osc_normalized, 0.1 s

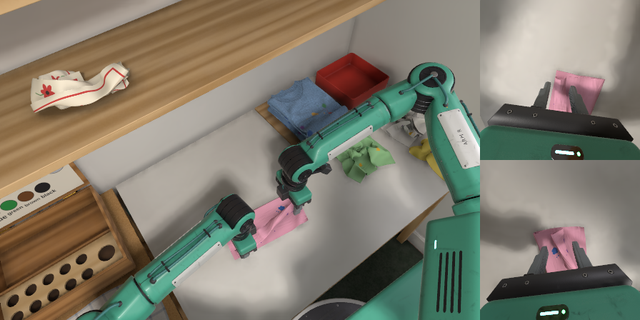R 482 -52 42, -1 0 -100, -100 8 1, 50. L 453 145 35, -1 0 -100, 100 -7 -1, 38. Base. Camera 134 279 938, 52 -26 -81, -53 -84 -7

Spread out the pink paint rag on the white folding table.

[-0.001, 0.002, -0.035, 0.000, 0.000, 0.000, 0.09, -0.001, 0.001, -0.034, 0.000, 0.000, 0.000, 0.30, 0.000, 0.000, 0.000]
